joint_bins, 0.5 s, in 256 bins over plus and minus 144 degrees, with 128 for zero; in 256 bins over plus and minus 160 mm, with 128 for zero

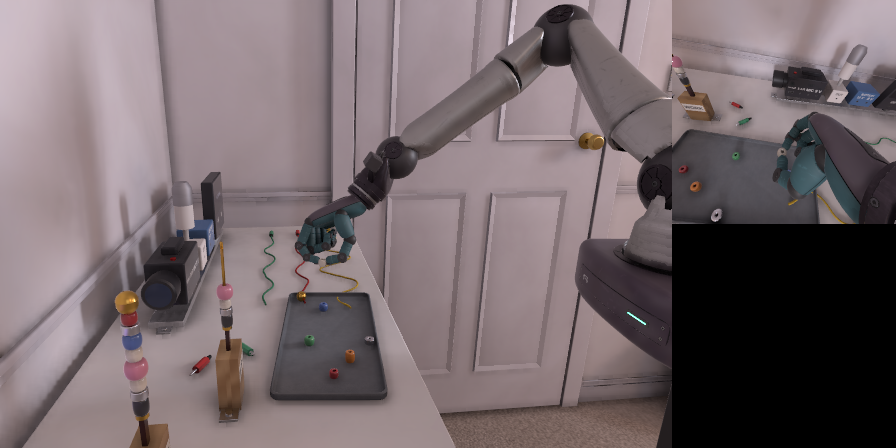R joints 77 55 56 105 -21 13 -7, 536 -177 103, 9 41 -91, 98 -20 0, 3, tips 18 33 106, 19 58 108, 6 44 65, -10 42 58, -22 41 52. Torso joints 626. Base. Camera 507 572 401, 1 -96 -28, -100 -1 0

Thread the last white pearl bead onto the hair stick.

119 127 135 120 129 141 128 1 128 128 128 128 127 127 128 129 128 128 128 127 128 129 127 128 128 128 128
